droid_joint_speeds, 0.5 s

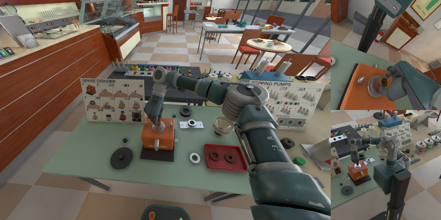R joints 90 9 -96 68 128 -93 -102, 482 82 188, 0 -1 -100, -94 34 0, 9, tips 16 30 124, 16 64 125, 7 45 63, -10 43 56, -22 41 51. Torso joints 694. Base. Head 6 46. Camera 135 6 637, 69 7 -72, 10 -99 0

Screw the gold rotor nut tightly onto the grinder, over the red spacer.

[0.26, 0.56, -0.31, 0.89, -0.31, 1.44, 1.94, 1.00, 0.000, 0.000, 0.000, 0.000, 0.000, 0.000, 0.000, 0.000, 0.000, 0.000, 0.000, 0.000, 0.000, 0.000, 0.000, -0.006, 0.000, 0.000, 0.000, 0.00, 0.00]
